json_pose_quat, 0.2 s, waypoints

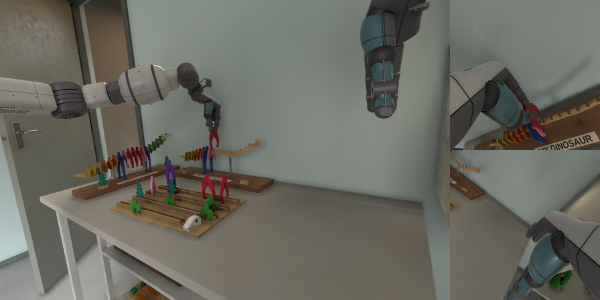R 517 -619 327, 0 0 -100, 100 0 0, 119, tips 21 -14 152, 30 130 154, 6 130 155. L 979 -7 247, 4 1 -100, -100 0 -4, 2, tips 21 -43 153, 25 -73 155, 9 -56 79. Base. Camera 90 -601 338, 84 51 -18, 51 -86 -6
{"right": {"position": [0.517, -0.619, 0.327], "rotation": [0.001, 0.707, 0.707, 0.000], "gripper": 0.119, "thumb": [0.021, -0.014, 0.152], "index": [0.030, 0.130, 0.154], "middle": [0.006, 0.130, 0.155]}, "left": {"position": [0.979, -0.007, 0.247], "rotation": [0.016, -0.706, 0.708, -0.011], "gripper": 0.002, "thumb": [0.021, -0.043, 0.153], "index": [0.025, -0.073, 0.155], "middle": [0.009, -0.056, 0.079]}, "base": [0.000, 0.000, 0.000]}

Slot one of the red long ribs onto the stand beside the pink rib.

{"right": {"position": [0.518, -0.620, 0.326], "rotation": [0.000, 0.707, 0.707, 0.001]}, "left": {"position": [0.978, -0.009, 0.245], "rotation": [0.016, -0.709, 0.705, -0.011], "gripper": 0.000, "thumb": [0.023, -0.054, 0.150], "index": [0.026, -0.063, 0.152]}}
